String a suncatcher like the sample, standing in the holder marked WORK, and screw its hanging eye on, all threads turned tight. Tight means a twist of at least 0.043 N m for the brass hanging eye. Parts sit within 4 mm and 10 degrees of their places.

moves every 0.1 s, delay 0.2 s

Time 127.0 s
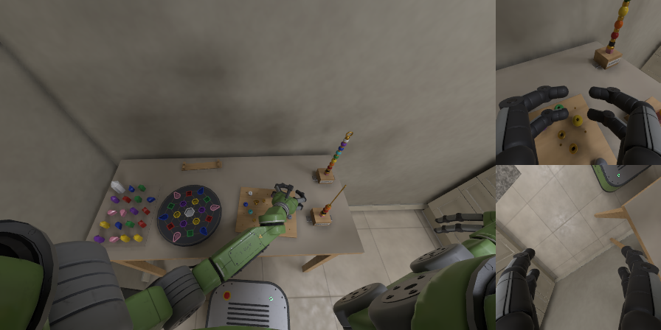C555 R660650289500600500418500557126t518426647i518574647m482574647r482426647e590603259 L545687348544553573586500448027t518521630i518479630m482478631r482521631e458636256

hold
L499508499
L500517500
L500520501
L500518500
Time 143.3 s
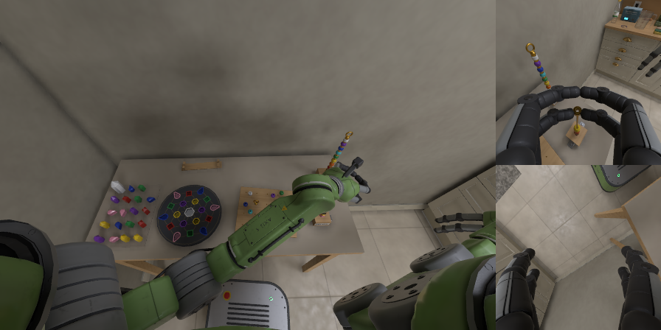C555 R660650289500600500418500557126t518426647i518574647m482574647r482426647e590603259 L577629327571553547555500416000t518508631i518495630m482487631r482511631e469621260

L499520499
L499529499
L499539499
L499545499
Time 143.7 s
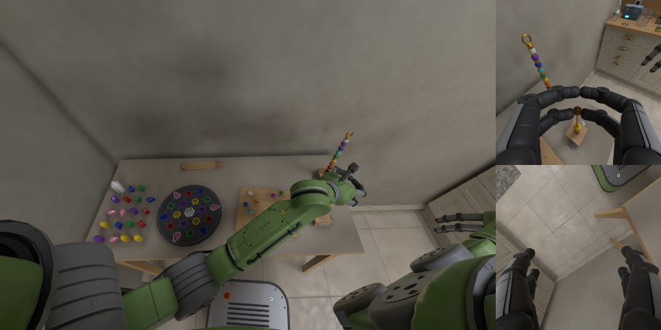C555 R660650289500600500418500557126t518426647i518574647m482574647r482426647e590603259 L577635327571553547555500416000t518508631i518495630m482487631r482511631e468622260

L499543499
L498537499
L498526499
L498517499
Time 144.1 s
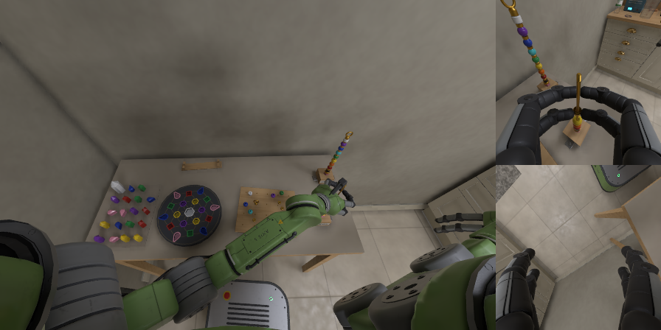C555 R660650289500600500418500557126t518426647i518574647m482574647r482426647e590603259 L577654327571553547555500416000t518508631i518495630m482487631r482511631e466627259

L499507499
hold
hold
Li500501499r500498499
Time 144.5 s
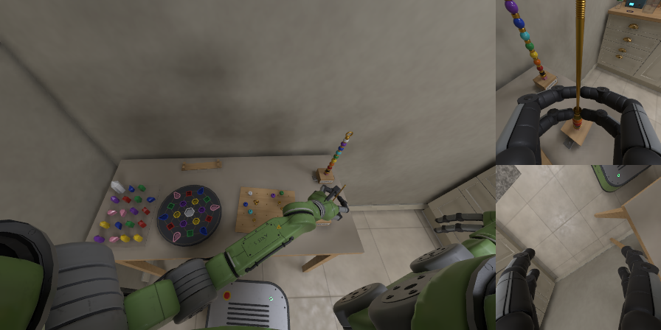C555 R660650289500600500418500557126t518426647i518574647m482574647r482426647e590603259 L577662327571553547555500416000t518508631i518495630m482487631r482511631e466630258

Lt500503499i500497499m500500499r500501499
Lt500509501i500489500m500495499r500506499
Lt500513501i500485500m500492500r500510500
Li500486501
hold
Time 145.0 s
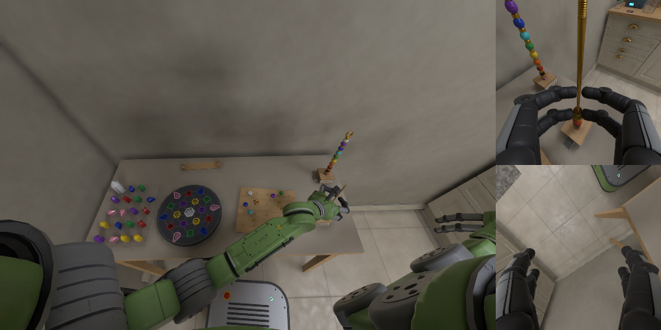C555 R660650289500600500418500557126t518426647i518574647m482574647r482426647e590603259 L577662327571553547555500416008t518513631i518490630m482485630r482514630e466630258

Lt500502499
hold
hold
hold
L498499498
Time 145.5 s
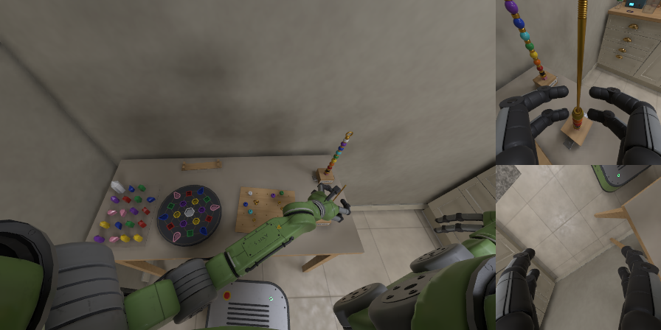C555 R660650289500600500418500557126t518426647i518574647m482574647r482426647e590603259 L577662327571553547555500416027t518522630i518479631m482479630r482521631e466630258

L490497493
L481496489
L472500490
L466503498
L465511515
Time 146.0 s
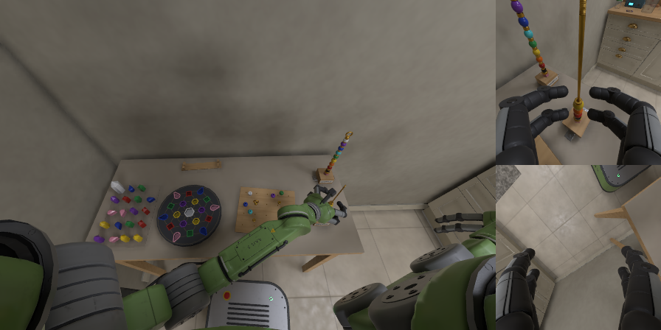C555 R660650289500600500418500557126t518426647i518574647m482574647r482426647e590603259 L571661324571553547555500416027t518522630i518478631m482479630r482522631e462630256

L468518531500499500500
L470522538
L470522539500499500500
L470522539500498500500
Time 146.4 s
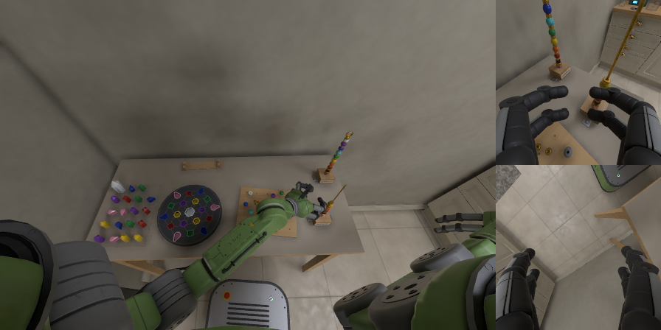C555 R660650289500600500418500557126t518426647i518574647m482574647r482426647e590603260 L558667333571553547555500417027t518522630i518478631m482479630r482522631e455631253

L470522537
L473523533
L478524527501499501500
L487522516
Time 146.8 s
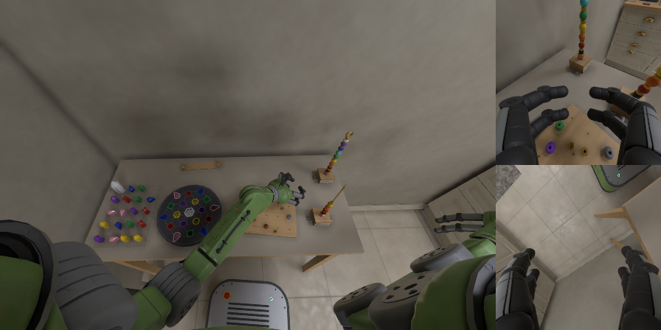C555 R660650289500600500418500557126t518426647i518574647m482574647r482426647e590603259 L544679352570553548556499417027t518522630i518478631m482479630r482522631e456635259

L494519506
L498511500500499500500
L499503499
hold
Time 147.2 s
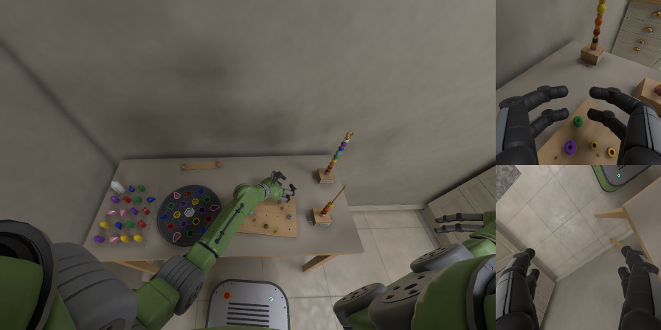C555 R660650289500600500418500557126t518426647i518574647m482574647r482426647e590603259 L541687356569553548557500418027t518522630i518478631m482479630r482522631e457636262

hold
L499508499
L500517499
L500520499
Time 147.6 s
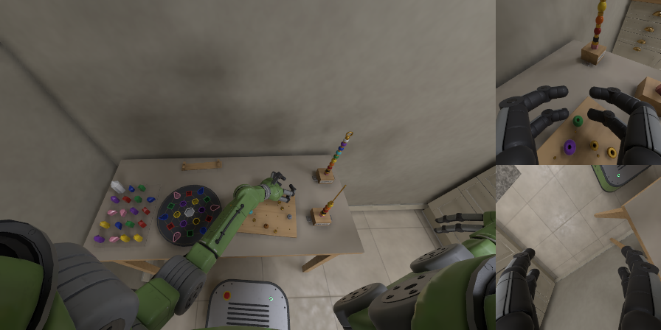C555 R660650289500600500418500557126t518426647i518574647m482574647r482426647e590603259 L541688357569553549558500418027t518522630i518478631m482479630r482522631e458637262

L499518499
L499514499
L499510498
L499504499
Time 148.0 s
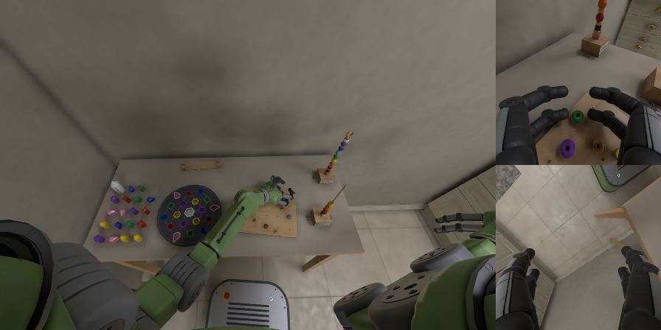C555 R660650289500600500418500557126t518426647i518574647m482574647r482426647e590603259 L541696356569553549557500418027t518522630i518478631m482479630r482522631e458638263

hold
hold
Lt500496500i500503500m500503500r500497500
Lt500494500i500505500m500505500r500495500
Li500505500r500495500
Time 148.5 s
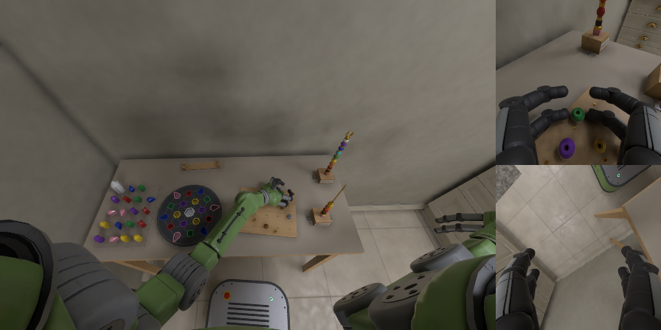C555 R660650289500600500418500557126t518426647i518574647m482574647r482426647e590603259 L541698356569553549558500418027t518521630i518479631m482479631r482521631e459639264

Lt500499500i500502499m500501499r500498499
Lt500498499i500504498m500504498r500496498
Lt500497498i500507496m500507496r500493496
Lt500496498
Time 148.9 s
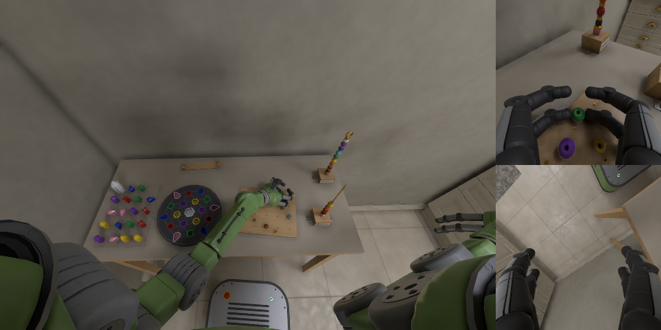C555 R660650289500600500418500557126t518426647i518574647m482574647r482426647e590603259 L541698356569553549558500418018t518517630i518483630m482482630r482517631e459639264

Lt500496498i500506497m500508497r500492496
Li500503499r500493497
Lt500503502i500495503m500500501r500500501
Li500494504m500500502
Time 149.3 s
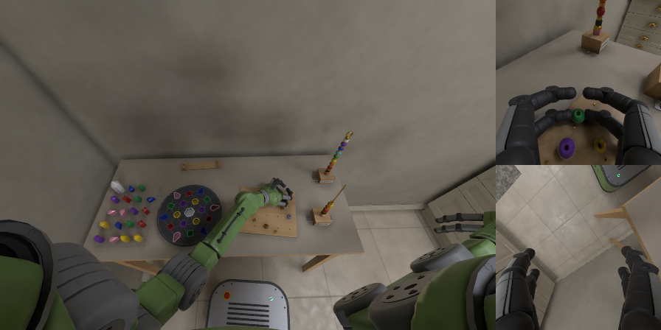C555 R660650289500600500418500557126t518426647i518574647m482574647r482426647e590603259 L541698356569553549558500418006t518512628i518490627m482485629r482516629e459639264

hold
Lr500498501
hold
Lr500498500
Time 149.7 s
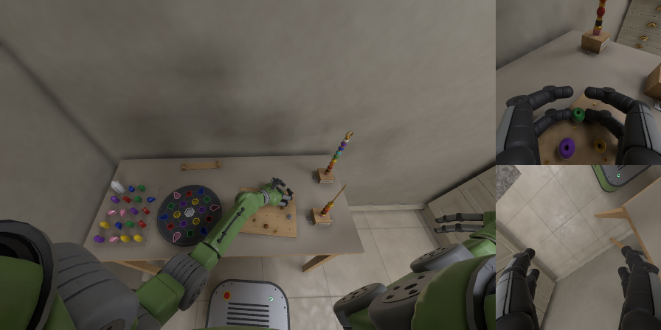C555 R660650289500600500418500557126t518426647i518574647m482574647r482426647e590603259 L541698356569553549558500418015t518516630i518485630m482483631r482517631e459639264

L499496499r500498499
L499489499
L500478499m500502499r500498499
L502466497r500497499
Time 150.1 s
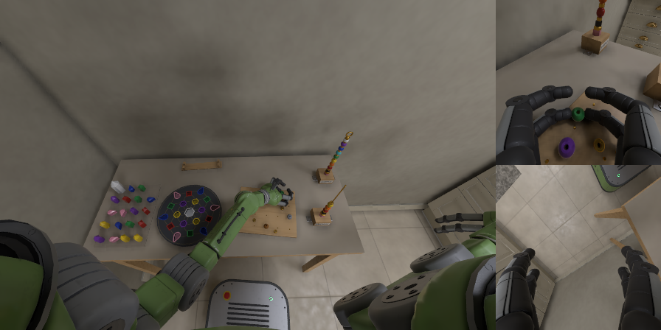C555 R660650289500600500418500557126t518426647i518574647m482574647r482426647e590603259 L541697356569553549557500418015t518516630i518485630m482483632r482517632e458639264

L505459492
L511455486m500503498r500497498
L515454481501501499500
L518454478
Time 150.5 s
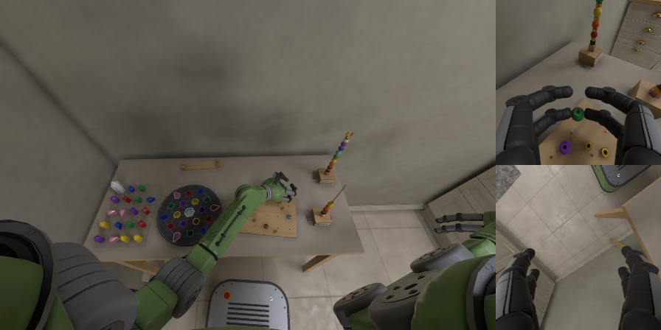C555 R660650289500600500418500557126t518426647i518574647m482574647r482426647e590603259 L543679353569553549558500418015t518516630i518485630m482483631r482516631e457635259

L520455476500501500500
L520456476m500503499
L519456476
L519457476500501499500
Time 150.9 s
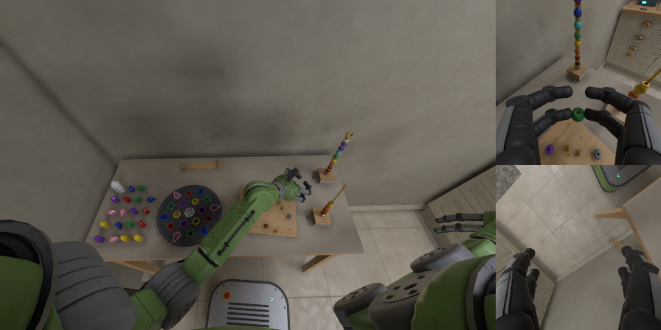C555 R660650289500600500418500557126t518426647i518574647m482574647r482426647e590603259 L551662345570553549557501418015t518516630i518485630m482484631r482516631e456631257

L519456476
L519456476500502500500m500504498r500497498
L519457476
L519457477
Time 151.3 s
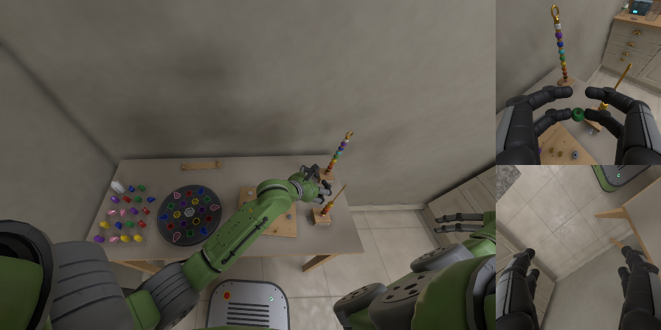C555 R660650289500600500418500557126t518426647i518574647m482574647r482426647e590603259 L559643334570552548556501417015t518516630i518485630m482484631r482516631e457626255

L519462479
L519474485m500504499
L517487492r500496499
L510500498499501500500
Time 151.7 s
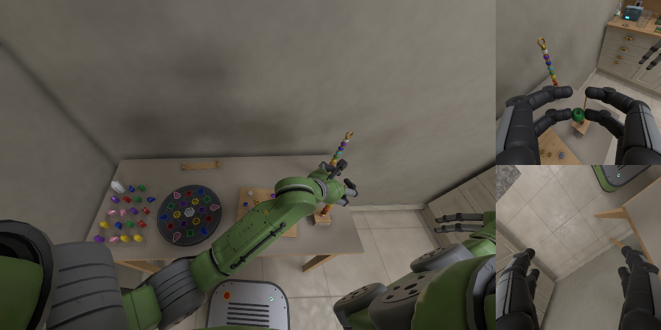C555 R660650289500600500418500557126t518426647i518574647m482574647r482426647e590603260 L569626325571553547555501417015t518516630i518485630m482484630r482516630e463620257

L505506501
hold
Lr500496498
hold
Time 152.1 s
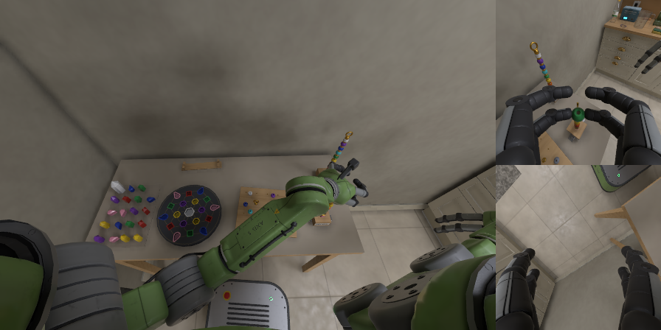C555 R660650289500600500418500557126t518426647i518574647m482574647r482426647e590603259 L573627325571553546555500416015t518516630i518485630m482484631r482516631e466619258

Lm500504498
hold
L501500501
L506500504
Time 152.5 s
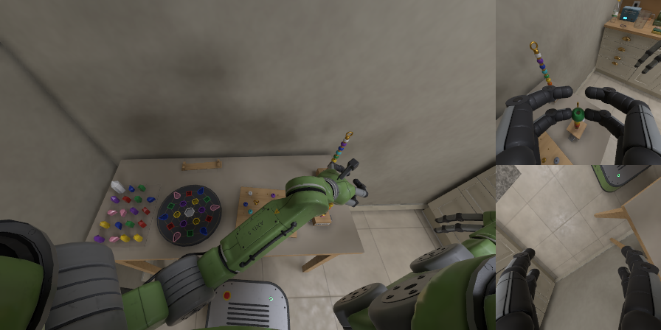C555 R660650289500600500418500557126t518426647i518574647m482574647r482426647e590603259 L573627325571553546555500416015t518516630i518485630m482484631r482516631e466619258

L510499507501500499500r500495498
L510500507
L507502505
L503502502500500500500m500505498
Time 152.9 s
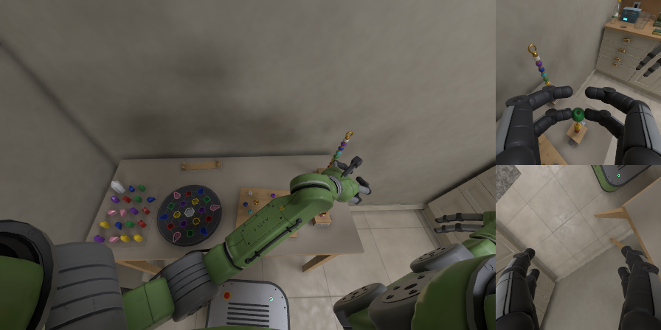C555 R660650289500600500418500557126t518426647i518574647m482574647r482426647e590603259 L577627327571553547555500416015t518516630i518485630m482484631r482516631e469619260

L501503500
L499505499
L499507499
L499511499
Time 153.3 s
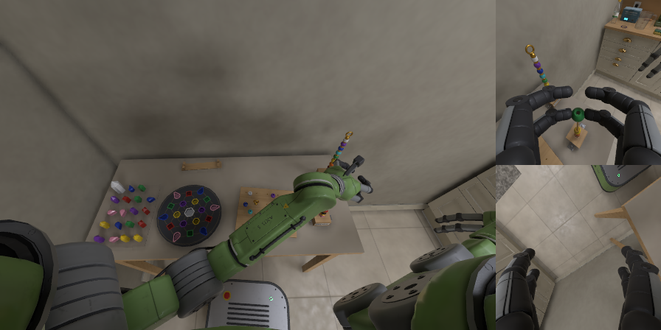C555 R660650289500600500418500557126t518426647i518574647m482574647r482426647e590603259 L578629328571553546555500416015t518516630i518485630m482484631r482516631e470619261

L499516499
L499522499
L499530499
L499538499
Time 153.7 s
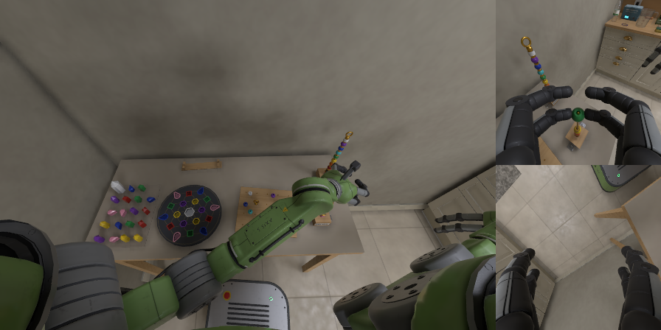C555 R660650289500600500418500557126t518426647i518574647m482574647r482426647e590603259 L578636328571553547555500416015t518516630i518485630m482484631r482516631e469621260

L499542499
L499539499
L499532499
L499521499
